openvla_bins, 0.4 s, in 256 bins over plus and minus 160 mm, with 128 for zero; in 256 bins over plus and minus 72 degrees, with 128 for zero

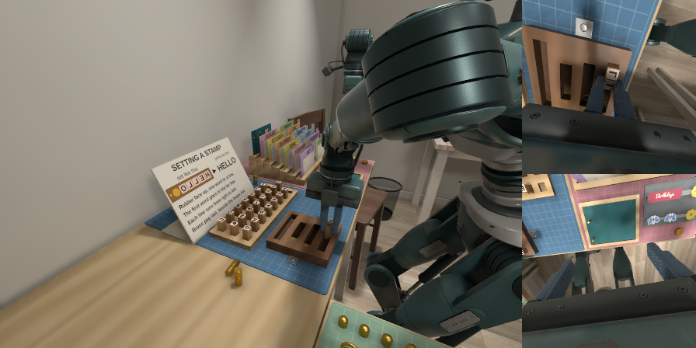R 275 -179 786, 1 91 40, 38 -38 84, 110. L 158 120 581, 1 91 40, 88 19 -44, 15. Base. Camera 387, -1 -91 -40

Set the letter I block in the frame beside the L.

128 128 128 128 128 128 255 128 127 128 128 128 128 69 128 128 128
